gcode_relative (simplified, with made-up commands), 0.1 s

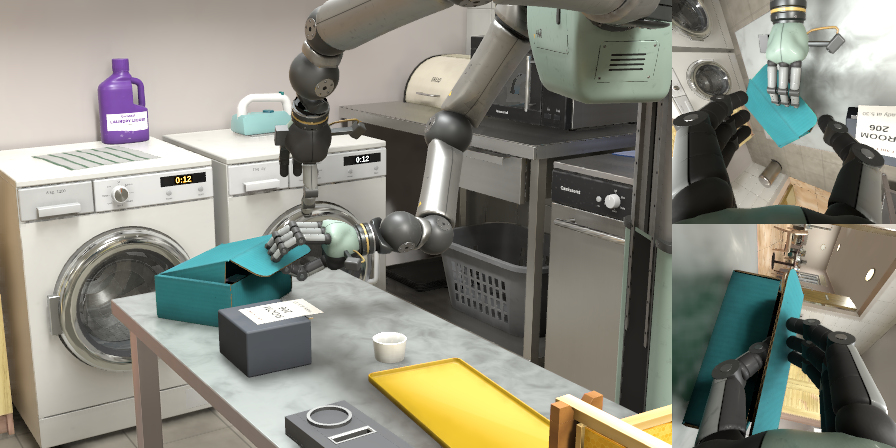R 613 -10 107, 98 18 -11, 7 26 96, 8, tips 0 -15 145, 23 11 147, 0 10 147, -23 10 147. L 569 53 246, 7 -51 -86, -11 85 -51, 80, tips 0 50 145, 23 -48 146, 0 -48 146, -23 -48 147. Base. Camera 645 1621 584, -8 -97 -25, -100 9 -1

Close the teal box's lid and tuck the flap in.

T1 G91 G1 X0.0 Y0.0 Z0.0 A0.0 B0.0 C0.0 S0.0
T1 M100 (thumb) 0.0 1.1 0.0
T1 M100 (index) 0.0 -1.3 0.0
T1 M100 (middle) 0.0 -1.4 0.0
T1 M100 (ring) 0.0 -1.4 0.0
T2 G91 G1 X0.0 Y0.0 Z0.0 A0.0 B0.0 C0.0 S79.7
